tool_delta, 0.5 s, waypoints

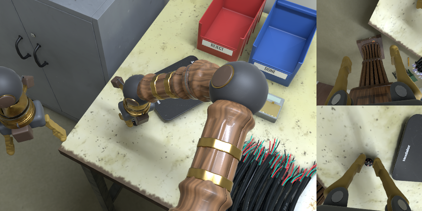R -66 868 497, -9 98 19, 90 0 43, 20. L -274 704 346, 0 100 0, 96 0 29, 100. Camera 897, 0 85 53, 100 0 0

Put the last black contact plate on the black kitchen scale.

R547584467501499492480 L500500500500500500500
